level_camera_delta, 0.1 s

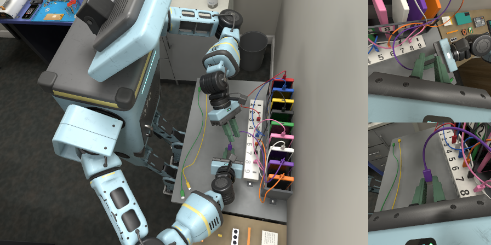R 33 935 364, 17 50 85, 98 0 -20, 14. L 49 815 374, 27 73 -63, -68 -31 -66, 22. Base. Camera 1025, -14 87 48, 99 16 0

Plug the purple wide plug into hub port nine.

R500500500500500500486 L486514511496483506500 B500500500
